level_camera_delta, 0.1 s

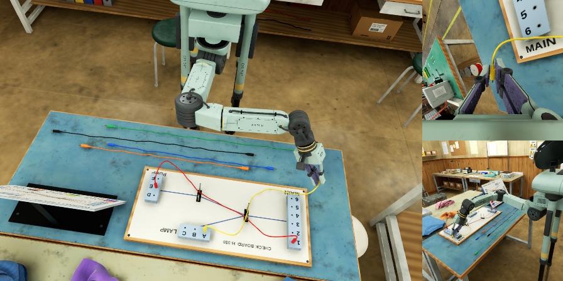R 436 938 508, 47 80 -37, -68 60 43, 10. Base. Camera 1860, 4 82 58, 100 -5 0

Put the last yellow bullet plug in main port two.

R487467452489503507490
